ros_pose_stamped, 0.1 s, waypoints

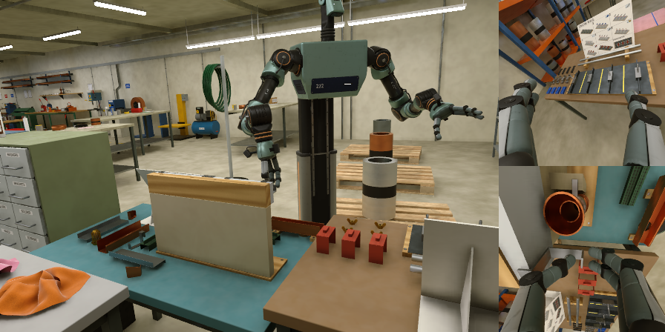R 542 -423 290, 18 9 -98, -82 57 -9, 18, tips 0 -18 145, 12 18 147, -12 17 147. L 536 287 426, 91 -14 -39, -34 -79 -52, 126, tips 0 75 145, 12 -74 147, -12 -74 147. Base. Camera 1587 -688 614, -96 18 -23, 19 98 -6
right_pose: {position: {x: 0.5420, y: -0.4226, z: 0.2896}, orientation: {x: -0.465, y: 0.880, z: -0.001, w: 0.100}}
right_gripper: {position: 0.0184}
right_thumb: {thumb_x: 0.0000, thumb_y: -0.0180, thumb_z: 0.1452}
right_index: {index_x: 0.0115, index_y: 0.0177, index_z: 0.1467}
right_middle: {middle_x: -0.0115, middle_y: 0.0174, middle_z: 0.1466}
left_pose: {position: {x: 0.5360, y: 0.2867, z: 0.4263}, orientation: {x: -0.776, y: 0.305, z: -0.539, w: 0.121}}
left_gripper: {position: 0.1261}
left_thumb: {thumb_x: 0.0000, thumb_y: 0.0751, thumb_z: 0.1455}
left_index: {index_x: 0.0115, index_y: -0.0741, index_z: 0.1465}
left_middle: {middle_x: -0.0115, middle_y: -0.0741, middle_z: 0.1465}
base: {forward: 0.0000, left: 0.0000, turn_left: 0.000}

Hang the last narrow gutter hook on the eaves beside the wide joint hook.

right_pose: {position: {x: 0.5395, y: -0.4239, z: 0.3169}, orientation: {x: -0.465, y: 0.880, z: -0.001, w: 0.100}}
right_gripper: {position: 0.0181}
right_thumb: {thumb_x: 0.0000, thumb_y: -0.0172, thumb_z: 0.1451}
right_index: {index_x: 0.0115, index_y: 0.0180, index_z: 0.1460}
right_middle: {middle_x: -0.0115, middle_y: 0.0182, middle_z: 0.1462}
left_pose: {position: {x: 0.5360, y: 0.2863, z: 0.4264}, orientation: {x: -0.775, y: 0.305, z: -0.539, w: 0.122}}
base: {forward: -0.0001, left: -0.0003, turn_left: 0.000}
